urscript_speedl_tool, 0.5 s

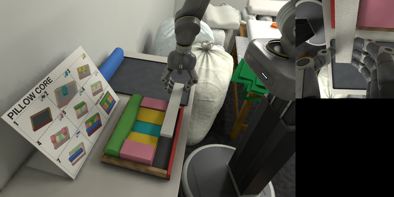R 141 553 706, 0 100 1, -97 0 26, 40, tips 0 -34 175, 30 29 178, 0 29 177, -30 29 177. Base. Camera 1572, 1 66 75, 100 -2 0

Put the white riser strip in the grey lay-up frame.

speedl(in_tool([0.010, -0.008, 0.013, 0.00, 0.00, 0.00]), a=5)
rq_move(212)
set_thumb([0.000, 0.000, 0.000])
set_index([0.000, 0.000, 0.000])
set_middle([0.000, 0.000, 0.000])
set_ring([0.000, 0.000, 0.000])
set_base([0.000, 0.000, 0.000])
